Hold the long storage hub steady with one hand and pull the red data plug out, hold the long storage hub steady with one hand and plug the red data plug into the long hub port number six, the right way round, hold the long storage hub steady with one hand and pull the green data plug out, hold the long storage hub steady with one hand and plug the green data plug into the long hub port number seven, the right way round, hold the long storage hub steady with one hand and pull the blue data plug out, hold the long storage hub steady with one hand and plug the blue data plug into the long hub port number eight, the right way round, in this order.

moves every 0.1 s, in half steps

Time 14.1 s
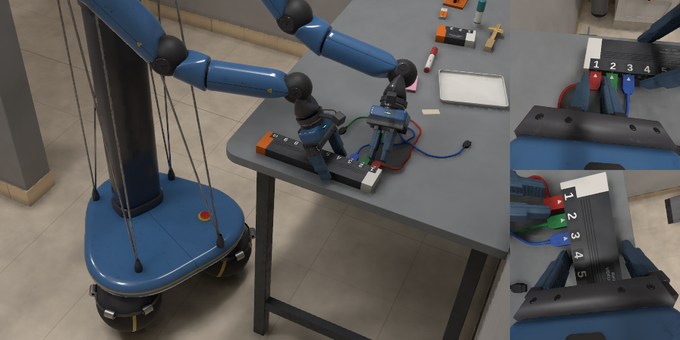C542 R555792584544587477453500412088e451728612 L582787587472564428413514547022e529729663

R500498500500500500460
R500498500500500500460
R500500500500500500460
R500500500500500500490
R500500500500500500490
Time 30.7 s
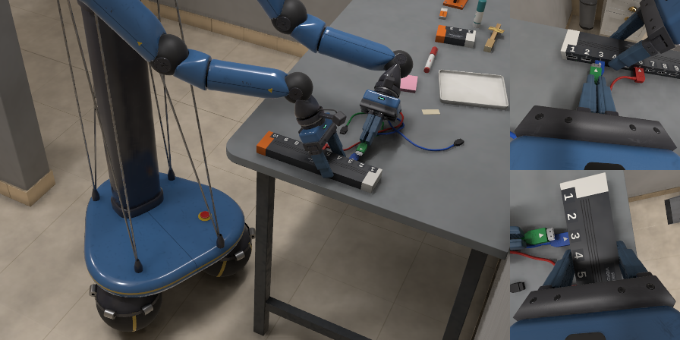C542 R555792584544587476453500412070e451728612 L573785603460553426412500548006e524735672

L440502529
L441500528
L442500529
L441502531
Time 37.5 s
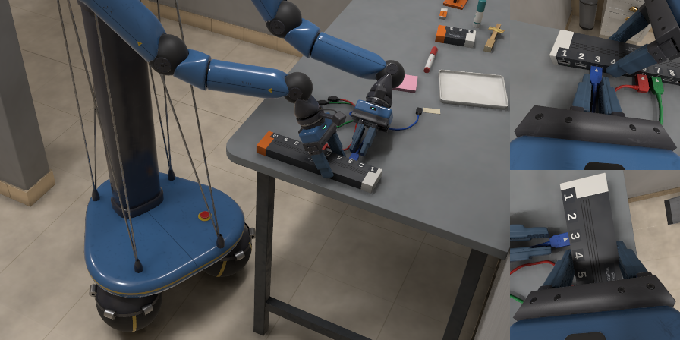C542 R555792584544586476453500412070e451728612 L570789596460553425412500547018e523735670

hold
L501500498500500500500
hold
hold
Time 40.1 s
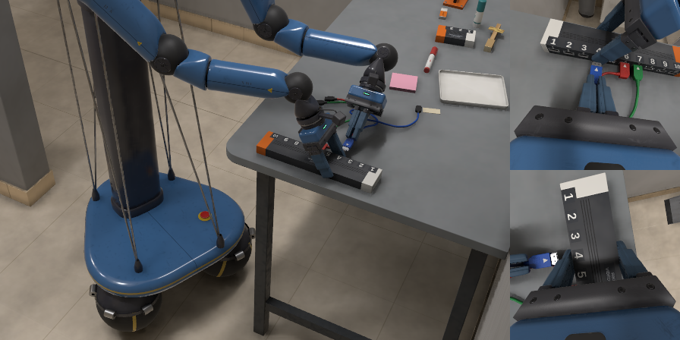C542 R555792584544586476453500412070e451728612 L565785607463561430411500547006e514741675

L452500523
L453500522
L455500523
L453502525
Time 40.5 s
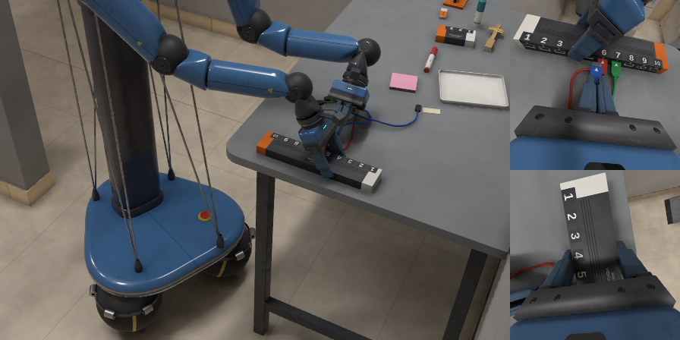C542 R555792584544587476453500412070e451728612 L555785612463561430412500547006e503746680

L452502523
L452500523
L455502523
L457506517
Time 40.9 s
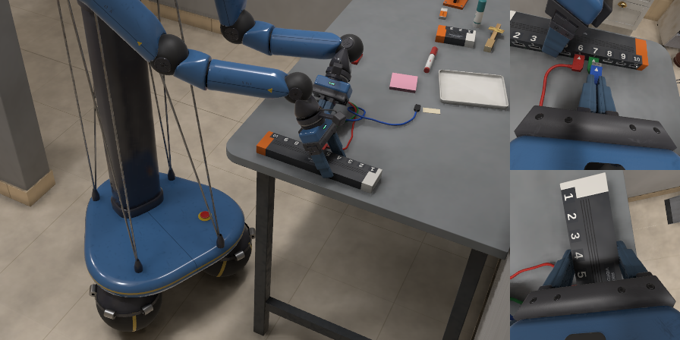C542 R555792584544587476453500412070e451728612 L544786617463561430412500547006e492749684

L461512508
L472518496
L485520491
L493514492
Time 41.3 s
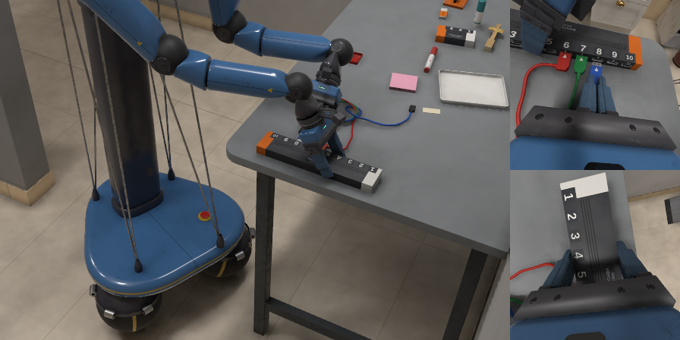C542 R555792584544587476453500412070e451728612 L538789617463561430412500547006e486750686

hold
hold
hold
hold
hold
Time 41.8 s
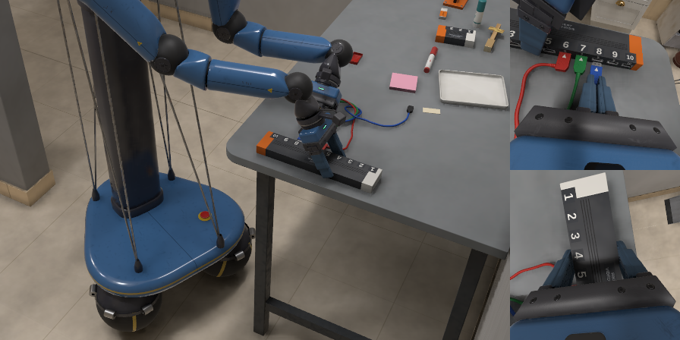C542 R555792584544587476453500412070e451728612 L538789617463561430412500547006e486750686

R497512500 L499500494
R497514500 L496500492497500500500
L496500492
L499502494
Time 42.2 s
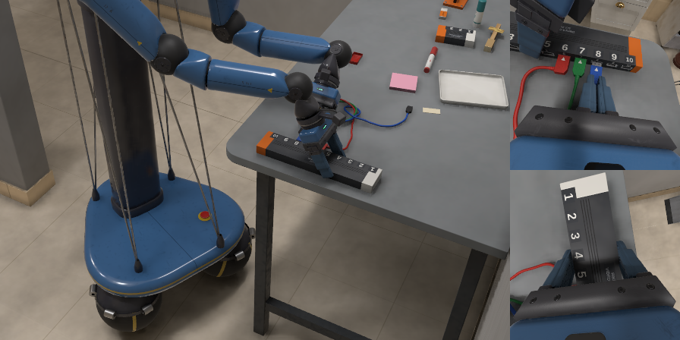C542 R555792584544587476453500412070e452727612 L538789616463560429412500547006e485750686

L501504496500500497500
L500504497498500496500
L500500497500500503500
R499516502 L498498496505500509500
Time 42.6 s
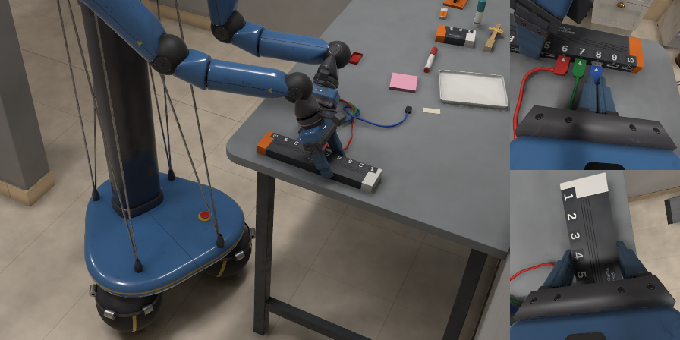C542 R555792584544586476453500412070e452727611 L537789615463560429412501547006e485750686

L499498494504500505500
L501502496498500499500
L500502497497500498500
L501502498498500499500
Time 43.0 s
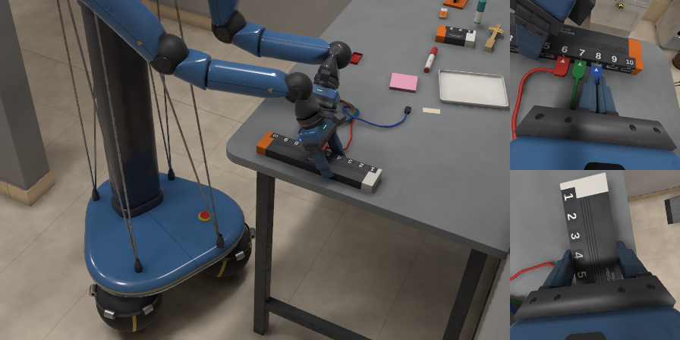C542 R555792584544586476453500412070e452727611 L537789615462560429412500547006e485750686

hold
hold
R498516503502502501500 L499502494
L498502493
hold
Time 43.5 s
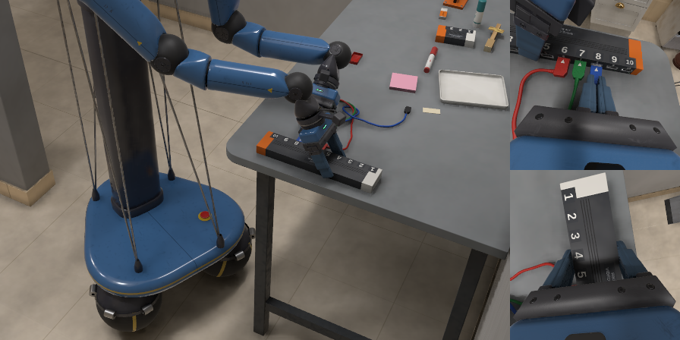C542 R555792584544586476453500412070e452728612 L537789614463560429412500547006e485750686

L499502494
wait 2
R499516504 L498502493492500504500
R501516506503504500500 L497504490488500506500
R501516508 L496502489491500505500
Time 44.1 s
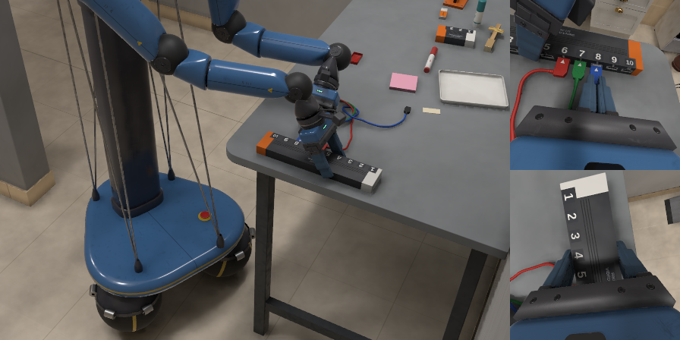C542 R555792584544586476453500412070e452728612 L537790614462556427412500547006e486750686

R501516508503506500500 L495500486495500504500
R503516510504508498500 L492500484
R503516512 L492500481
hold
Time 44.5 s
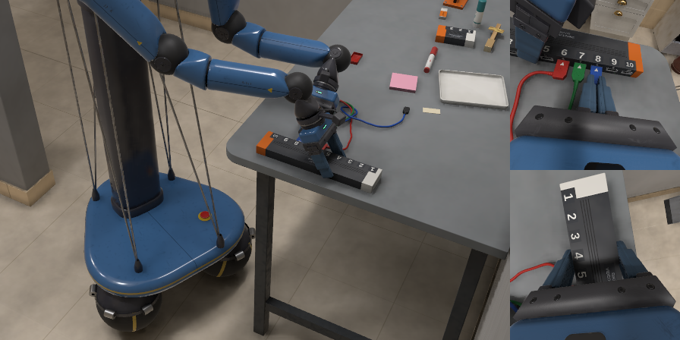C542 R555792584544586476453500412070e452727612 L537790613461555426411500546006e485750686

L495502486
R501516508504504501500 L497502490
R499516504503502500500 L499502494499500502500
R497514500502500501500 L501502498500500500500
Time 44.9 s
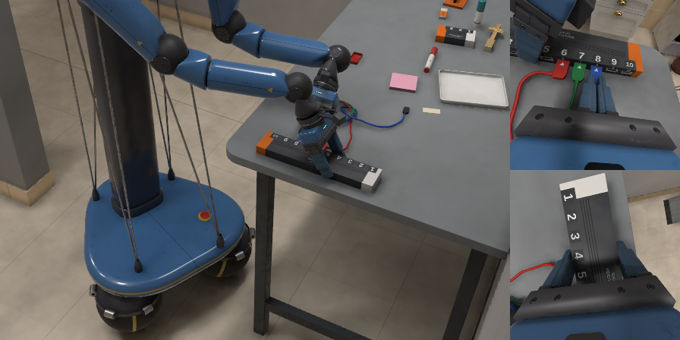C542 R555792584544586476453499412070e452728612 L536790613461555426411500547006e485750686

R496514499502498501500 L503502502
R497508500502500501500 L502502501
R497500500 L501502498
hold
